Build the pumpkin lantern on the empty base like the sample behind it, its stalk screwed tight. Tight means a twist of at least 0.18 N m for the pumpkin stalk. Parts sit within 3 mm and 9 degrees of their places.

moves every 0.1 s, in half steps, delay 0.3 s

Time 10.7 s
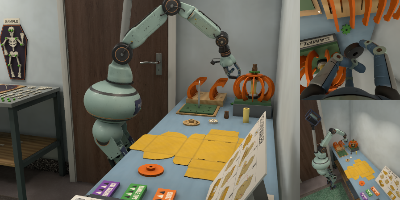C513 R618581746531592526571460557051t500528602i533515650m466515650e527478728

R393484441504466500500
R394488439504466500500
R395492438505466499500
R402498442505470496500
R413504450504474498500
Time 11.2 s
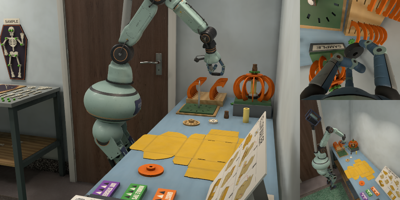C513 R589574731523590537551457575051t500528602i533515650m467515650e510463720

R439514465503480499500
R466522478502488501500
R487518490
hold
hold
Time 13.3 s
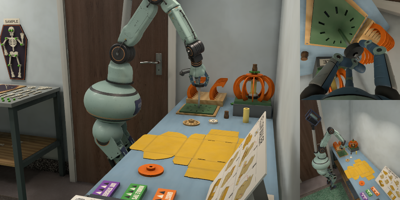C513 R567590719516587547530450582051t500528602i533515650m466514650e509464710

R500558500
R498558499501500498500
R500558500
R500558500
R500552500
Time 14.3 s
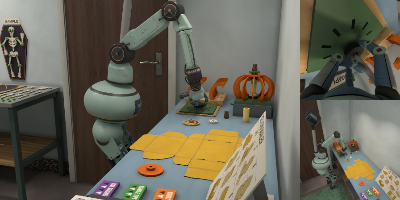C513 R566620719518582555528443577051t500528602i533515650m466514650e528485699

hold
hold
Ri507504500m493504500
Ri513508500m487508500
Ri517510499m483510499
Ri509506499m491506499
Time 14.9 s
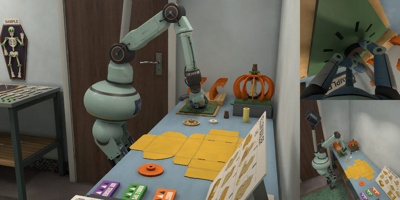C513 R566621719519582554528443577051t500528602i533516650m466515650e530488698

Ri499501498m501502498
Ri494499498m506500498
Ri495499497m506500498
hold
hold
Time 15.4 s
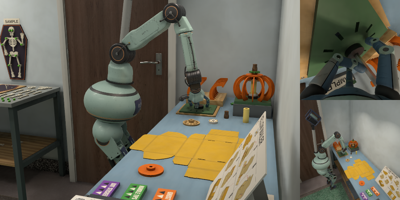C513 R566622719518582554528443577070t500528602i544524649m455523648e530488698

hold
R497494494
R495486485
R493478475
R492472466
R494470441500498500500
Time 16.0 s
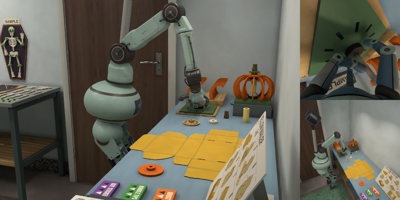C513 R566621718518582554528443577065t500528602i541523647m460523647e530487698

R502470416500494500500
R514480400500490500500
R526492395500488500500
R531498393500486500500
R532500392500486500500
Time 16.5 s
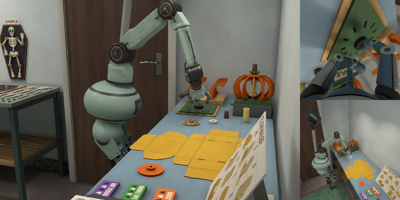C513 R566613702517582555525443578065t500528602i541523647m460523647e524484692

R531500389498488499500
R531502393498492499500
R527510405500494500500
R521518422
R516528452
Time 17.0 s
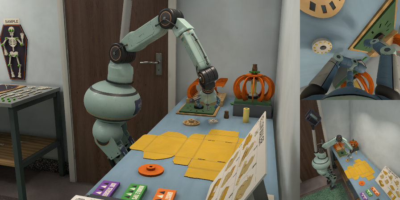C513 R574613673511582557516442580065t500528602i541523647m460523647e524495679

R509530480498500499500
R503520495
R500506500
hold
hold
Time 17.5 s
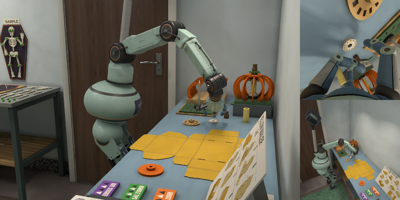C513 R578619658509582557514442581065t500528602i541523647m460523647e526510670

hold
R499516502
R497530501
R498536499
R500532500
R500520500
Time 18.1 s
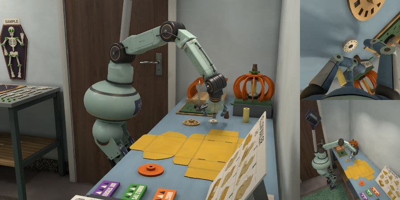C513 R578620658509582557514443581065t500528602i541523647m460523647e526511669

R500506500
hold
hold
Ri490495500m509495500
Ri488494502m512493502
Ri488494502m512493502
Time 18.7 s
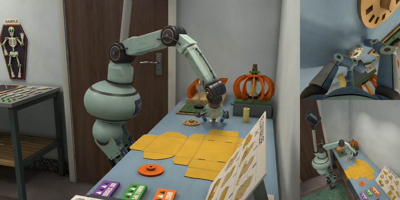C513 R578627658509582557514443581065t500528602i541523647m460523647e527516668

Ri488493501m513493500
R500502500i487492499m514491498
Ri485491498m515491497
Ri485491497
R500506500498500499500
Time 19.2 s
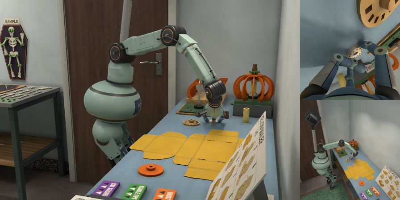C513 R578626658509582557514442581049t500528602i530518649m470517649e527516668

Ri485492496m513494497
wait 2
Rm514495497
R500502500
R500494500i485491496
R500480500i485492496m514496497
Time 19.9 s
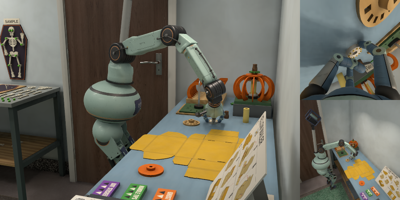C513 R578626658510582557513442581047t500528602i530516650m471515650e527515668

R500462500i485496496m514499497
R501440510i485500497
R502416529
R501402551i486501497m514498497
R501400570m514497496
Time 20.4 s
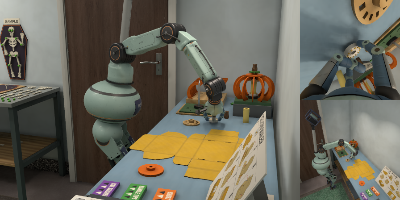C513 R578621658510582556513443581045t500528602i529511650m471513650e526512669

R504402578
R504404578
R497412586
R487432594
R477448604
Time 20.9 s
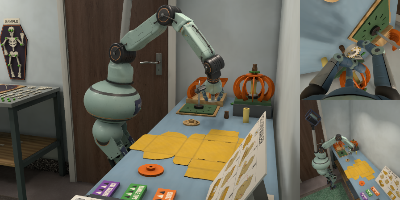C513 R578597673510582556513443581045t500528602i529512650m471513650e522489682

R469460611
R466466612
R467472606
R474486582
R485506551
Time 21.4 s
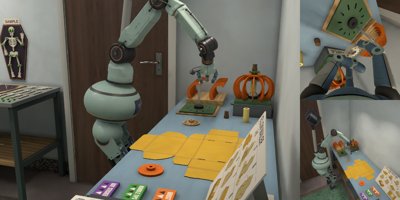C513 R574579699510582556514443581045t500528602i529513650m471513650e512470699

R492514526
R498508511
hold
R501500498503500499500
hold
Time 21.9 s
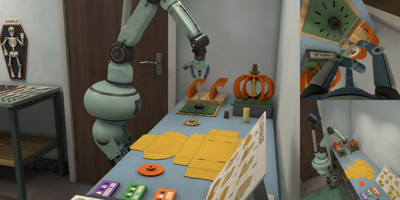C513 R568577718510582556514443581045t500528602i529513650m471513650e507463709

R500500500500500500500
hold
hold
hold
R500508504
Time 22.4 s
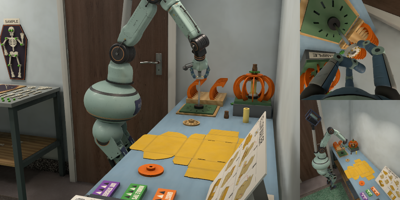C513 R568577718510582557513442581045t500528602i529513650m471513650e507463709

R501516510
R502522508
R501524503
R500526500
R498528499
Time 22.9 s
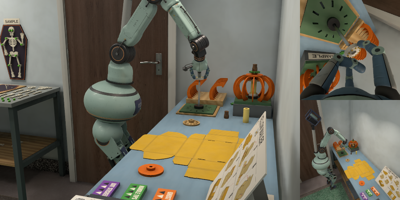C513 R568579719510582557513442581045t500528602i529513650m471513650e508464709

R500538500
R500546500
R500554500
R500558500
R500560500
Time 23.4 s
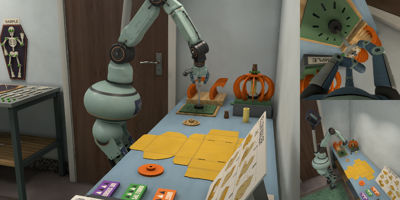C513 R568587720510582557513442581045t500528602i530513650m471513650e512467707

R500558500
R500560500t500500504
R500560500t500500504
R500556500t500501506
R499550502t500500506
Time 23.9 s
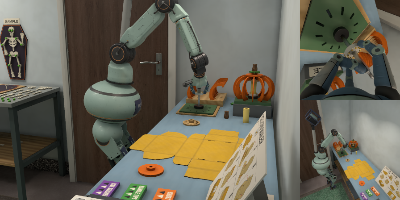C513 R568602720510582557513442581045t500528601i530513650m471512650e521476703

R501538503t500499505
R501526503t500498504i485497497
hold
R501504503
hold
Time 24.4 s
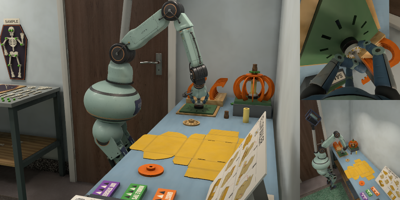C513 R568616719510581557513442580046t500529602i530514650m471513650e529486700

Rt500500499
Rt500501497i508505500m490506500
Ri516509500m484509500
Rt500501496i517510500m483510500
Rt500500497i512506499
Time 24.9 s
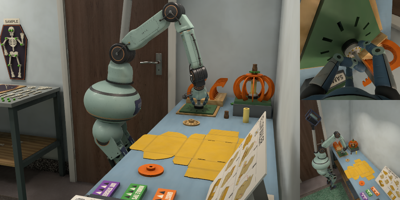C513 R568617719510581557513442580045t500528603i530514651m471513650e530487699

Rt500499500i501500500m499501500
Rt500500503i496498499m504499499
Ri495499498m505500498
Rt500500503i497500497
Rt500499503
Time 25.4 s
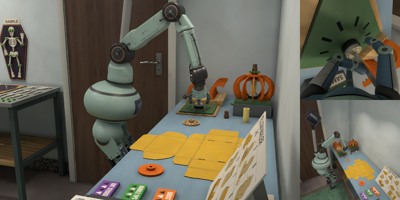C513 R568618720510582557513442581071t500529599i546524650m455522650e530487700

Ri500501499
Rt500498503
Rt500498504
Rt500499504
R500500500t500483524i489494499m511495499
R499494495t500430543i499500499m501501499
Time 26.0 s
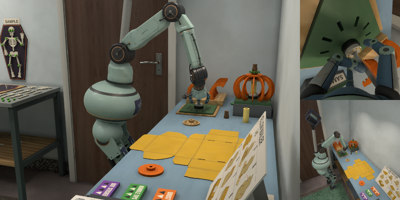C513 R568617719510582557513442581064t500527602i540523648m460522648e530487700

R498488487t500402534i502502499m498502499
R497480477t500433516
R498480467t500464505
R518468444493500500500t500491501
R542460427485500503500t500499500
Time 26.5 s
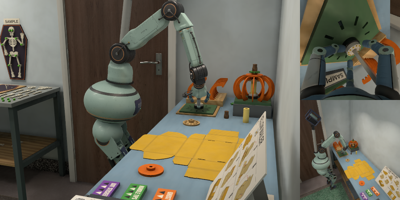C513 R567615718510582557513442581070t500459645i539522647m462522647e528485699

R565460422478500506500t500506500m499500500
R586466422472500505500t500507501
R594472425469500505500t500506501
R593472426467500504500t500504500
R591474425467500506500t500502500
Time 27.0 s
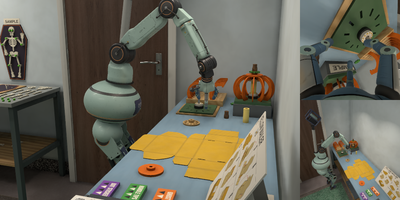C513 R578606700508588546515453587081t500448646i540524647m460523647e525482697

R591472425465502505500
R594474425467502504500
R593474426470500504500
R585484431476500502500
R574494439480500502500
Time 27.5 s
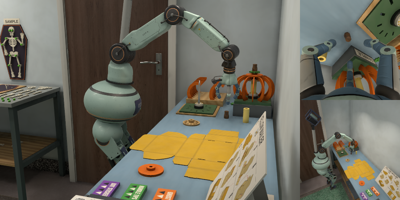C513 R603599679503598518516482597078t500453647i540524647m459523647e532490698

R548514461487500502500
R523530483
R507524495
hold
hold
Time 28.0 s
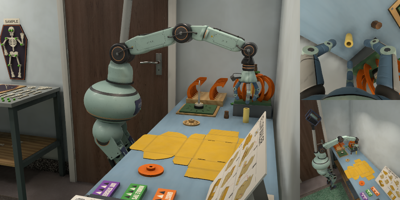C513 R621598664499600501517499599078t500453647i540524647m459523647e542513695

R500500500498500499500
hold
hold
hold
R500512500t500512500i490494500m510494500
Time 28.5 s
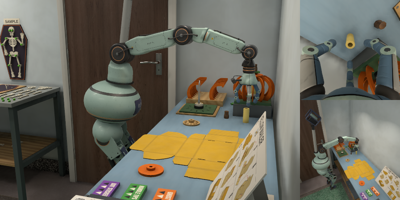C513 R621600663500600500517500599078t500453647i540524647m459523647e543516695

R500524500
R501528498t500512500i490494500m511494500
R501526498t500505499i494497499m506497499
R500524500t500516495i481489493m519489493
R500522500t500506499i493496498m507496498
